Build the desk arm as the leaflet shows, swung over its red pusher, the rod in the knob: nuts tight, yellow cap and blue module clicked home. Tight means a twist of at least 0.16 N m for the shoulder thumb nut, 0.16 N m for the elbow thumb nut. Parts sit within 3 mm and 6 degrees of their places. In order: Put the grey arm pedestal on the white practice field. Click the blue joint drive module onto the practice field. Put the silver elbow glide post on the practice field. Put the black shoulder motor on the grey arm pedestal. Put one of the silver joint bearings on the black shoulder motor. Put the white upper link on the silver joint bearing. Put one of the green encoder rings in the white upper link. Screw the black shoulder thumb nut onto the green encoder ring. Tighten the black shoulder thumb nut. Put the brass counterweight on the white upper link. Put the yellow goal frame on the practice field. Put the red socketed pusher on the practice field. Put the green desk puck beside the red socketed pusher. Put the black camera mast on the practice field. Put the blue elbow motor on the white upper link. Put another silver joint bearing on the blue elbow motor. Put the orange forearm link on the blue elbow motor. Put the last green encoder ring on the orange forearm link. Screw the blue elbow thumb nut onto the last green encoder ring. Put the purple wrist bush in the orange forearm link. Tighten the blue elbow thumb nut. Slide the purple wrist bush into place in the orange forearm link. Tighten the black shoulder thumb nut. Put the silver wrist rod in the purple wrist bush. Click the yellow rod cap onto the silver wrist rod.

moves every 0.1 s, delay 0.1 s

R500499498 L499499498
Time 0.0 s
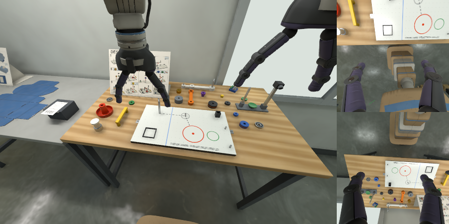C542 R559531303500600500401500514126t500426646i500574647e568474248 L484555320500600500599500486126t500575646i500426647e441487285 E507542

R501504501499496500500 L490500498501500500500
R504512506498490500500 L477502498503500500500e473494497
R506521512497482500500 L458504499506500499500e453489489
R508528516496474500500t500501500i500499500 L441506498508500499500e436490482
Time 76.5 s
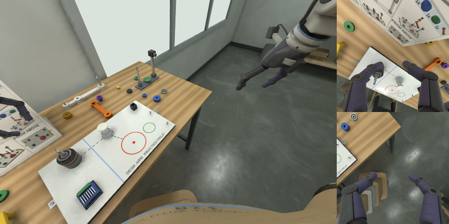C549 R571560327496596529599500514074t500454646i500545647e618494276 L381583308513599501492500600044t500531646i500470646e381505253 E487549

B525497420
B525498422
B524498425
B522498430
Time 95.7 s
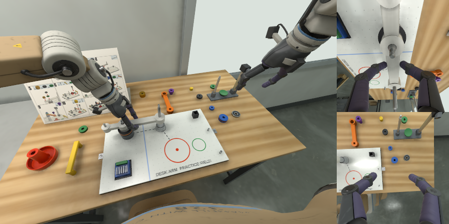C549 R571560327496596529599500514074t500454646i500545647e617494276 L470601322531595507478500598035t500527645i500476646e409520280 E487549

Li500496501
L500492498i500499500
L500481498500501500500
L494473496500504501500t500504500i500496500
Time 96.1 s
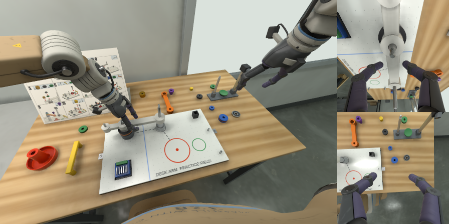C549 R571560327496596529599500514074t500454646i500545647e617494276 L470599322531595507478500598044t500531646i500470647e409518279 E487549

L485470492500509502500e497476491
L471475487500515503500
L455484484499521505500
L444494485499526507500
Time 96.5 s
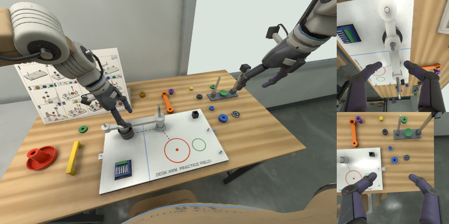C549 R571560327496596529599500514074t500454646i500545647e617494276 L461588319529596503494499600051t500534646i500466647e404510274 E487549

L437502489500530509500
L438509495501532509500
L440513501502533509500
L440517508504533509500
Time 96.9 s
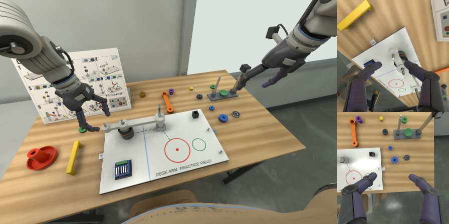C549 R571560327496596529599500514074t500454646i500545647e618494276 L439590316519598494531500595052t500534646i500466647e401506271 E487549

L441520513505532508500e499513506
L444523517505530507500e497523509
L450526520505526506500e499529512
L460526519505521505500e502528512
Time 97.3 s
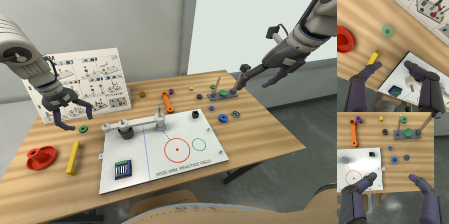C549 R571560327496596529599500514074t500454646i500545647e618494276 L414598321506600495570500571052t500534646i500466647e400510272 E487549

L474523514504514504500e503525510
L486517508503508503500e503518507
L495508503e502510504
hold
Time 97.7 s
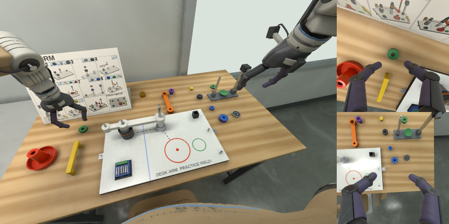C549 R571560327496596529599500514074t500454646i500545647e618494276 L402607328500600499585500553052t500534646i500466647e400520276 E487549

hold
L500499498500500500500
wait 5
L501499498
hold
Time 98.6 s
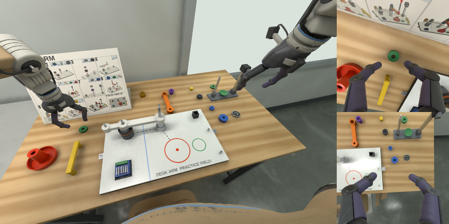C549 R571560327496596529599500514074t500454646i500545647e618494276 L402608328500600499585500553052t500534646i500466647e400521276 E487549

hold
hold
L500510499
L500522499501499500500
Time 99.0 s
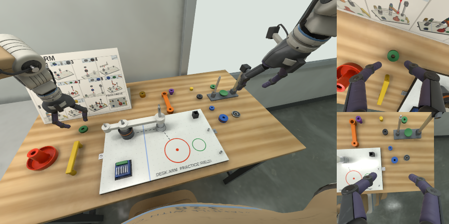C549 R571560327496596529599500514074t500454646i500545647e618494276 L402609329500600499585500553052t500534646i500466647e400521276 E487549

L500526499
L500522499e500521504
L500516499
L500510498
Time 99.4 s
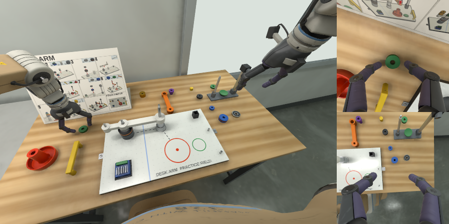C549 R571560327496596529599500514074t500454646i500545647e618494276 L402619329500600500584500553052t500534646i500466647e400527277 E487549

L500504498
hold
hold
hold
hold
